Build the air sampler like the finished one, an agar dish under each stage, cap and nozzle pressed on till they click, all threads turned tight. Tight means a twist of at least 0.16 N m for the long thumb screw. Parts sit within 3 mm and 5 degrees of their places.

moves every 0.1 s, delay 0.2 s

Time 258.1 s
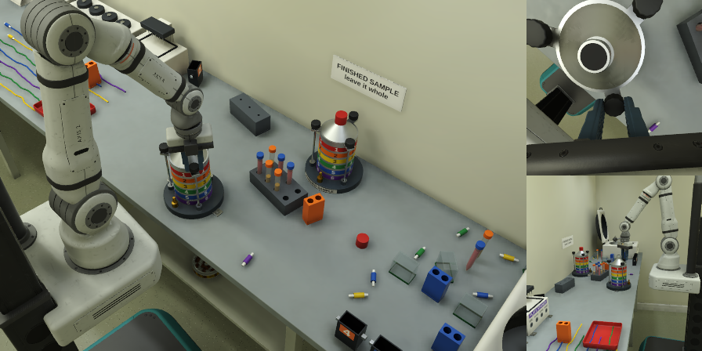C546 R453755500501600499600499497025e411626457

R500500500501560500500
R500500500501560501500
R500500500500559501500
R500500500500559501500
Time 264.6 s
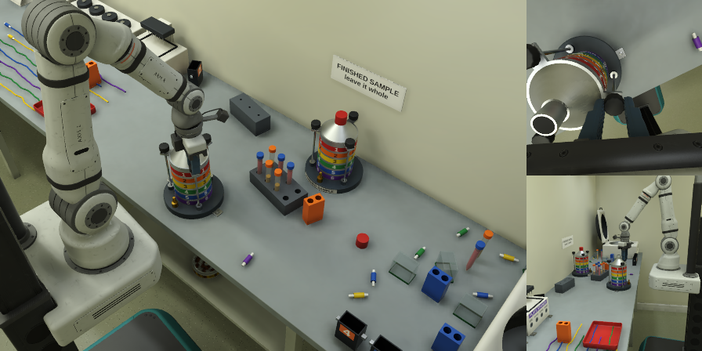C546 R453755500500600499523499403025e411626457

R501500500501560500500
R501500500501560500500
R500500500501560500500
R500500500501557500500
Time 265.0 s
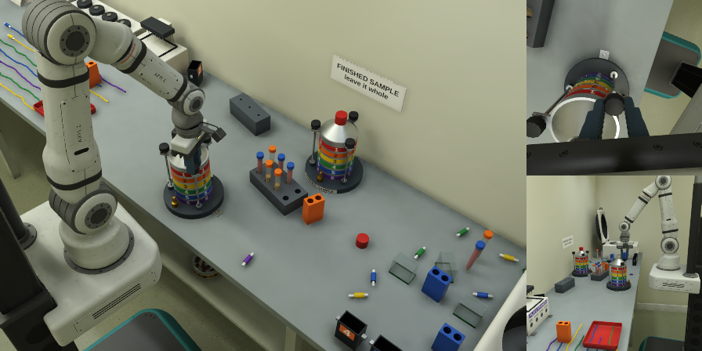C546 R453755500499600500442499418025e411626457

R500500500500538500500
hold
R500500500500504500500
hold
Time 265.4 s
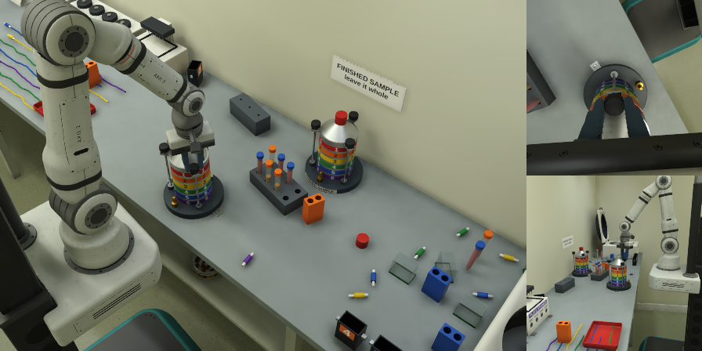C546 R453755500499600500405500468025e411626457

R500500500500501500516
hold
hold
hold
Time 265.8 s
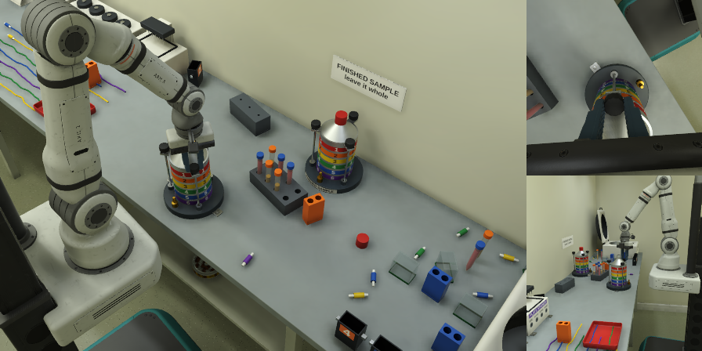C546 R453755500499600501405500469025e411626457

hold
hold
R500499500
R500493500
R501486499
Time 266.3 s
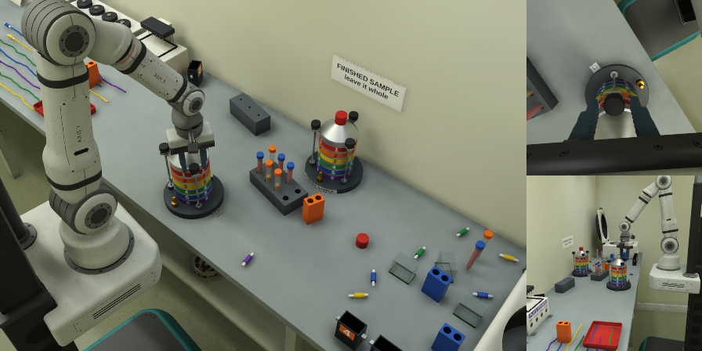C546 R453755500499600500405500470040e411626457

R504482498
R510482497500499500500
R525488494500497500500
R541494490500496500514
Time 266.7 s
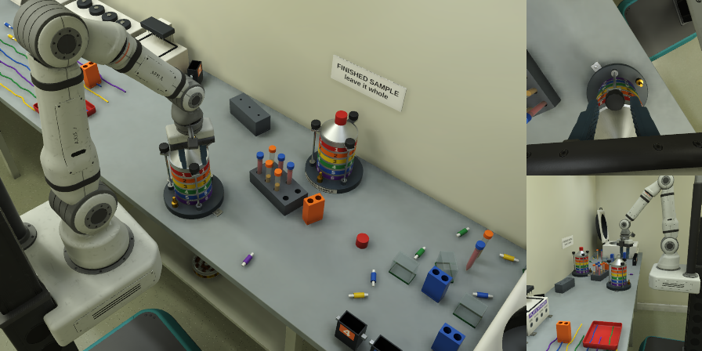C546 R454750500500600501405500470040e407625453

R555502487500494500500
R562507485499493500500
R565511485499493500500
R565514485500494499500
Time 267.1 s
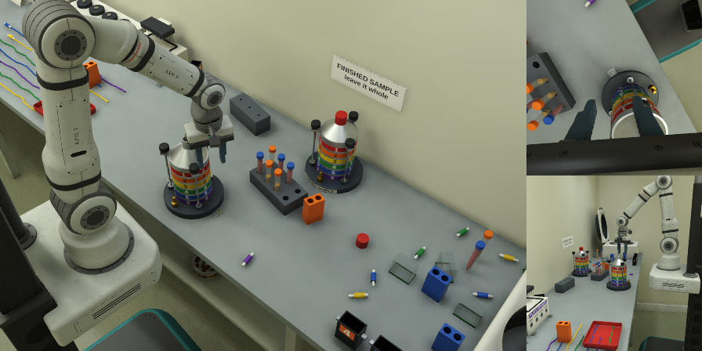C546 R471748496499600501407499463054e418627457

R564516484500494499500
R564517484500493499500
R564518485499493499500
R564519485499493499500
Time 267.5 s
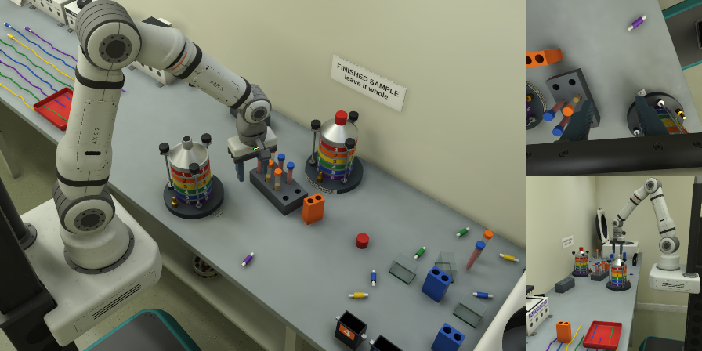C546 R497754490499600501411499455054e438633462

R563521485500494499500
R563522485500494499500
R562523486500493499500
R562524486500493499500
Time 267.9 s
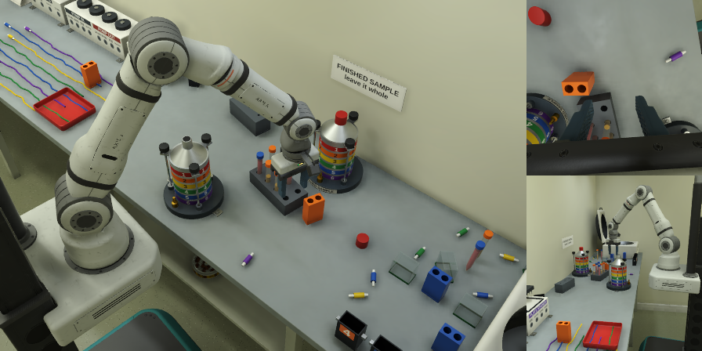C546 R523762484499600500415499447054e458645463

R561526486500494499500
R560528486500494499500
R553529488500494499500
R545529490500495499500
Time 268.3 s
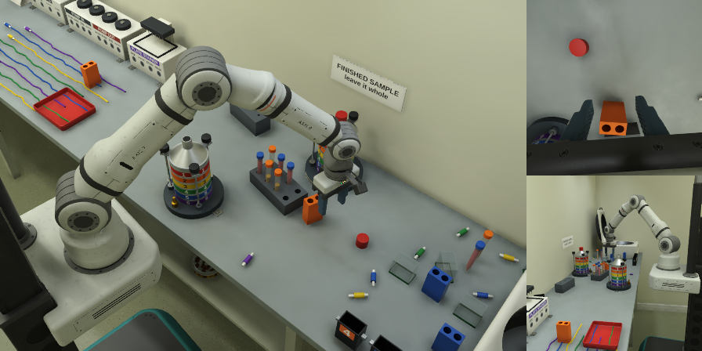C546 R548772478499600500420499440054e477661461

R531526494
R518521497500498499500
R507511499
R502504500
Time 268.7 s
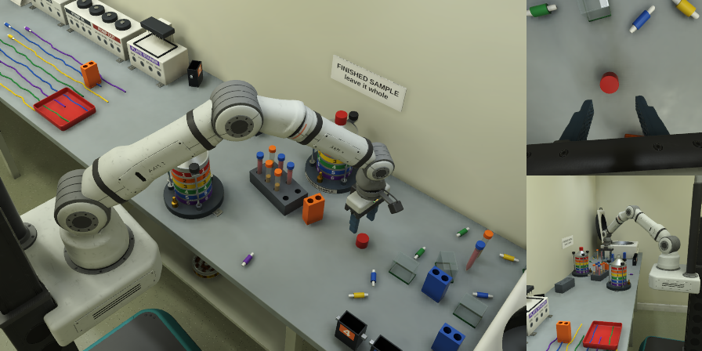C546 R564783474499600500424499435054e487676460

hold
hold
hold
R499505501
R499512501
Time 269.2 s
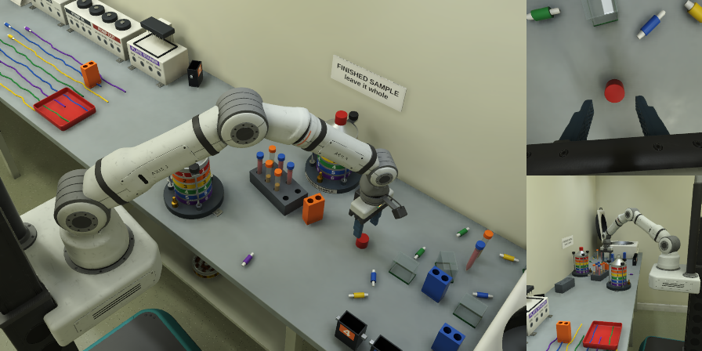C546 R565785474499600500425500434054e488677460

R499521501
R499525501
R499523500
R500517500
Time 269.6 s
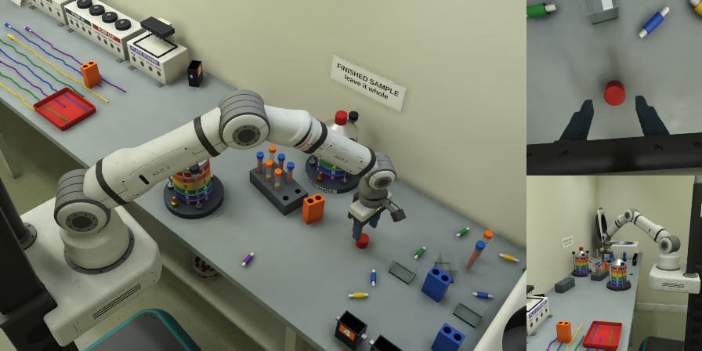C546 R565791474499600500425500434054e489681461

R500512500
R500510500500500499460
R500506500500500499460
R500502500500500500460
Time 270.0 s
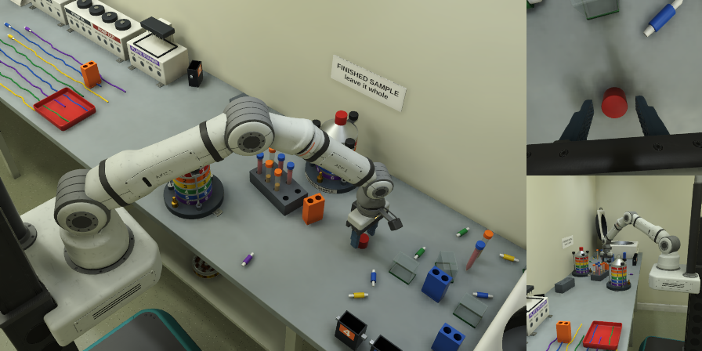C546 R565798474500600500425500434054e491684461

R500499500500500500460
R500500500500500500460
R500500500500500500466
hold
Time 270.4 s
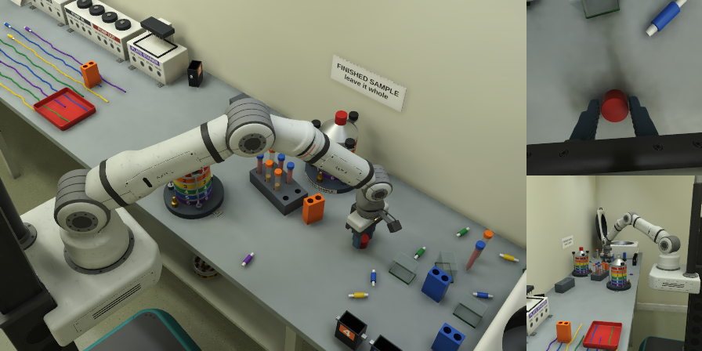C546 R565799474500600500425500434033e491684461

hold
R500499500
R500492500
R499483500
R495470501
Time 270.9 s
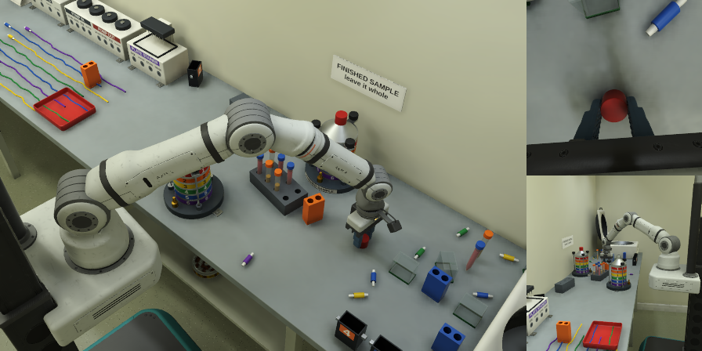C546 R565799474500600500425500434032e491684461

R490461503500498500500
R478454508500495500500
R466453512500493500500
R457455516500491500500
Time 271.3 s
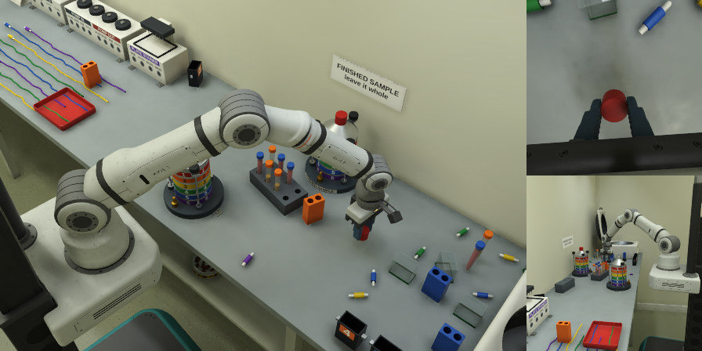C546 R563786475501600500426501433032e485672461

R452459518500490501500
R449463519499490501500
R447465520499490501500
R446467520500489501500
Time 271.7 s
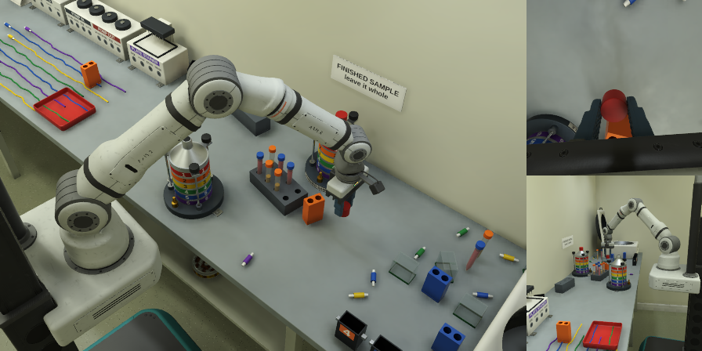C546 R545768482501600500435501424032e469653464

R446469520500489501500
R445471521500489501500
R444472521500488501500
R443474521500488501500
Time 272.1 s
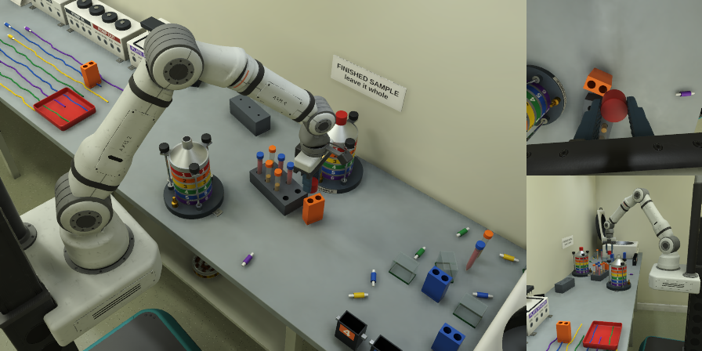C546 R523755490501600500447500415032e450639464

R443475521500488501500
R443476522500488501500
R442477523501488501500
R442478522501488500500
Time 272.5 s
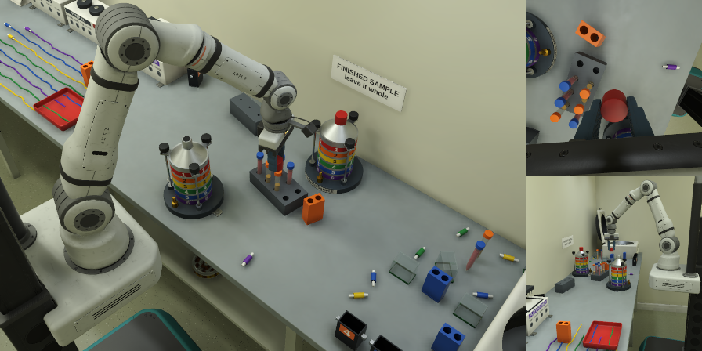C546 R500744498500600500462500408032e431631463

R441480522500488500500
R440482523500488501500
R441485523500488501500
R445489521500489501500
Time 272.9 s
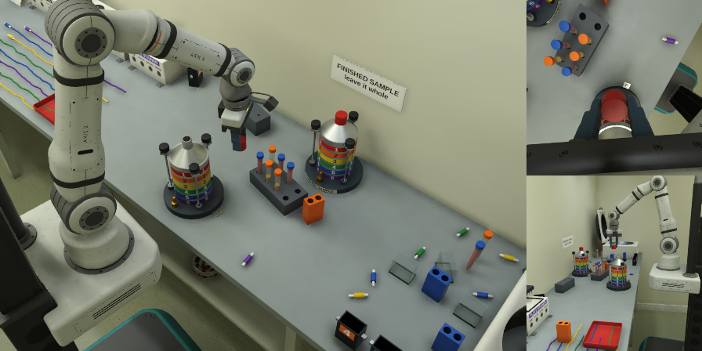C546 R477736507501600500478500402032e413626457

R451495518500490501500
R466502514501493501500
R480508509501496501500
R491507504500498501500
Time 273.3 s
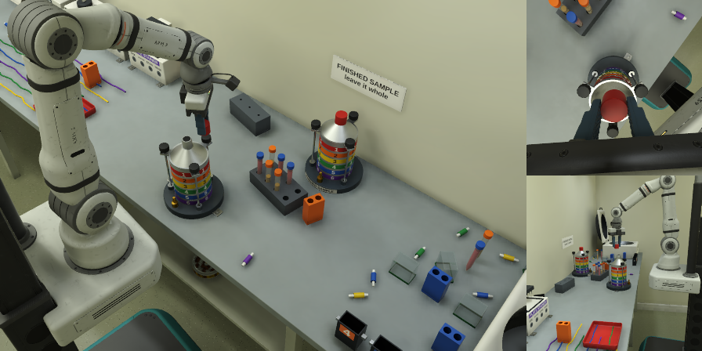C546 R456732515501600500493500400032e405625452

hold
hold
hold
R494501501
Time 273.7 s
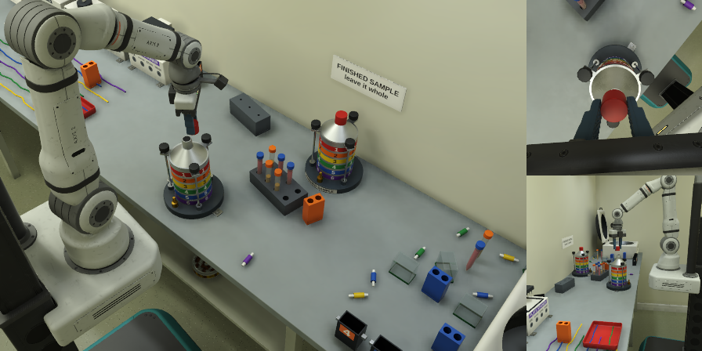C546 R452734516500600500495500400032e406625453

R488504501
R487510501
R491515501
R496516501
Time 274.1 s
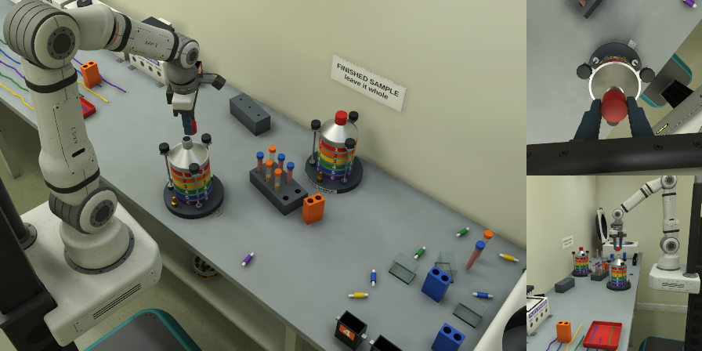C546 R449735516500600500495500400032e405625453

R499514501
R500511500
R500510500
R500509500
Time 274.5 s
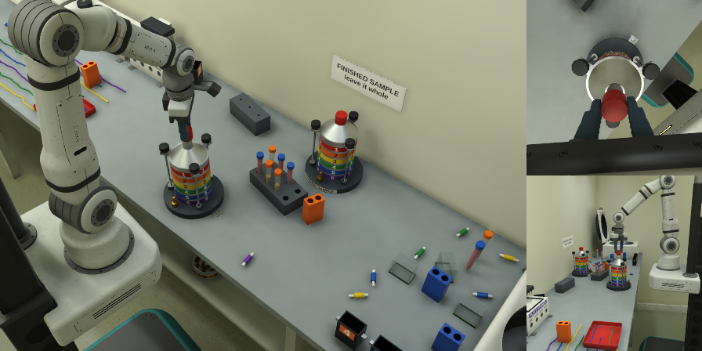C546 R448741517500600500495500400032e407625456

R500509500
R500509500
R500509500
R500507500
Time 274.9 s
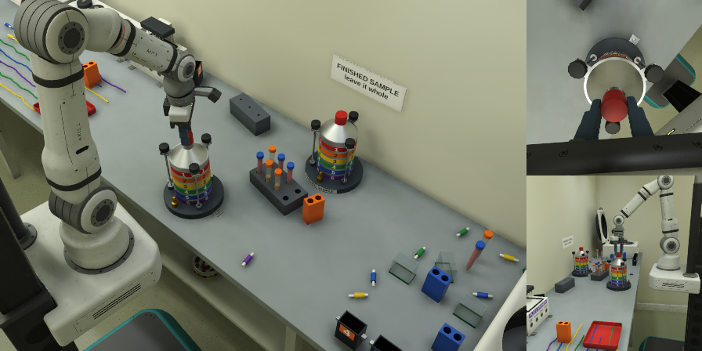C546 R448745517500600500495500400032e409626458

R500506500
R501506500
R501509500
R501512500
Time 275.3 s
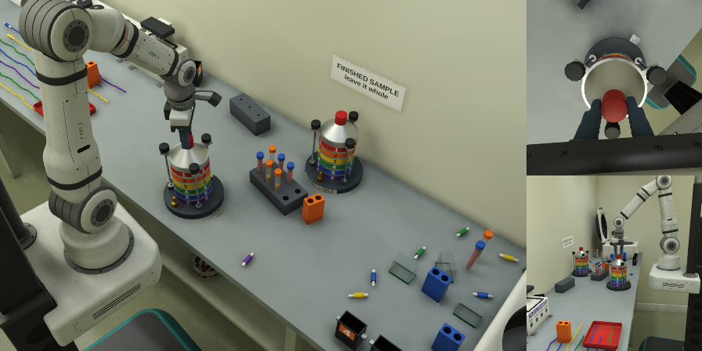C546 R448748517500600500495500400032e409626459

R500515500
R501515500
hold
hold
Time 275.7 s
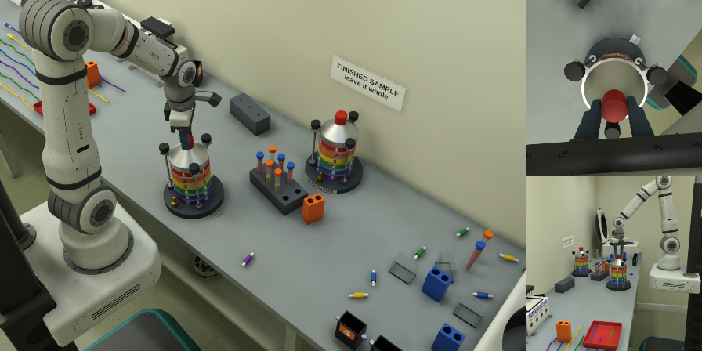C546 R448748516501600500495500400033e410626460

hold
R500507500
R500504500
R500500500
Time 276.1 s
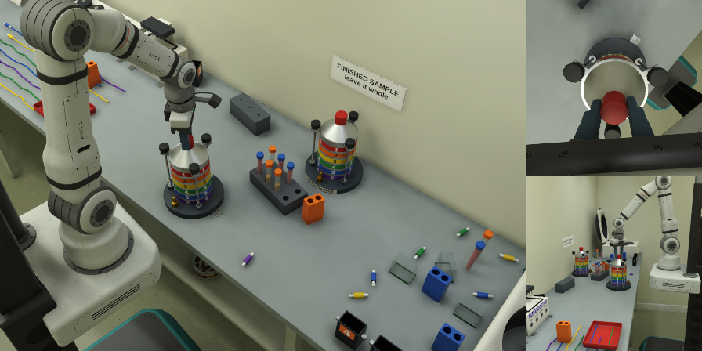C546 R448749516500600500495500400032e410626460

R500497500
hold
hold
hold
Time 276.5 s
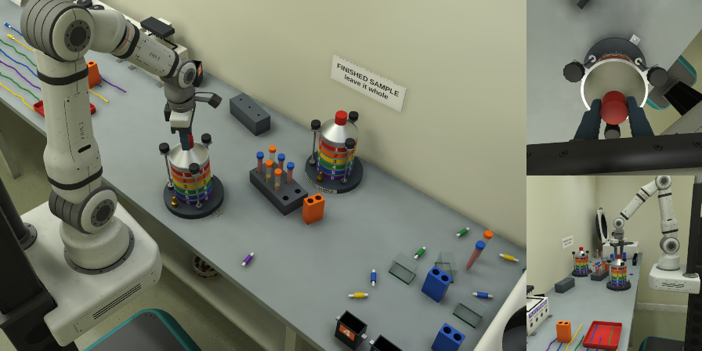C546 R448749516500600500496500400032e410626460

R500497500500500500515
hold
hold
hold
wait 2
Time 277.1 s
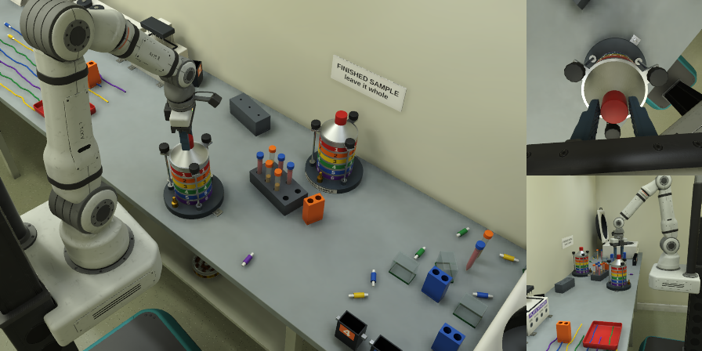C546 R448748517500600500496500400046e409626459

hold
R500494500
R500488500
R500482499
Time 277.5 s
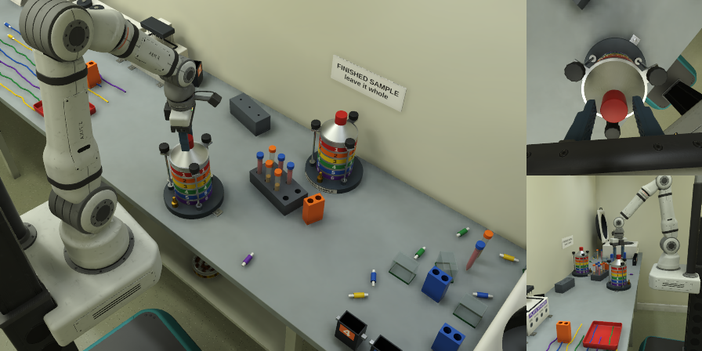C546 R448747517500600500495500400047e409626459

R499479499
R500470500
R500462500500500500523
R500457499
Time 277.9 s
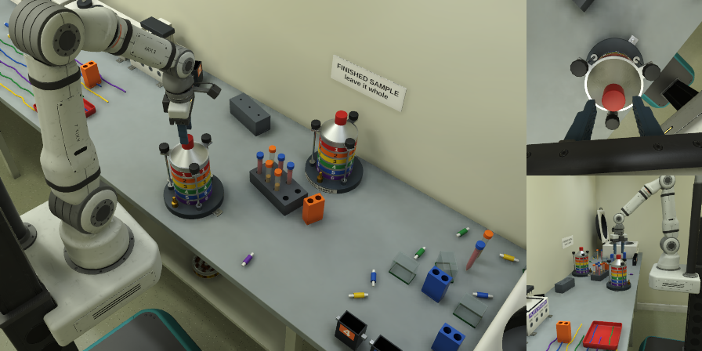C546 R448738517500600500495500400047e405625453

R499458499
R500467500
R500478500
R500489500
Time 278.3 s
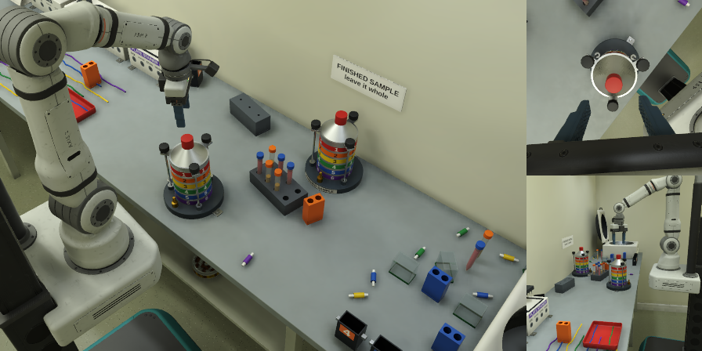C546 R448722516500600500495500400070e400625446

hold
hold
hold
R500500500
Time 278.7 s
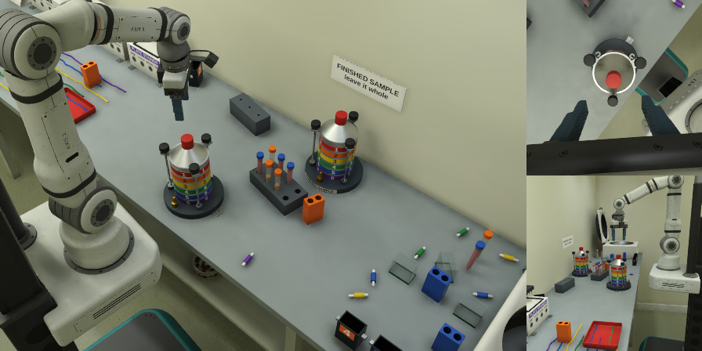C546 R448719516500600500495500400070e400625445

hold
hold
hold
hold
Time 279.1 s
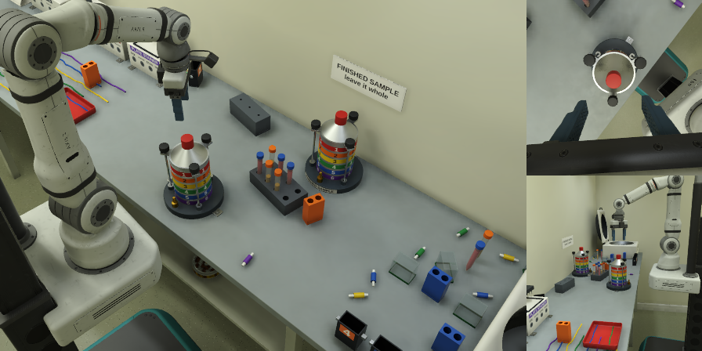C546 R448719516500600500495500400070e400625445

hold
hold
hold
hold
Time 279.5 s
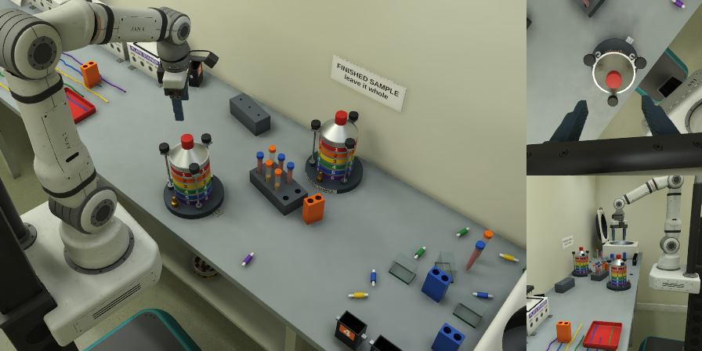C546 R448719516500600500495500400070e400625445

done
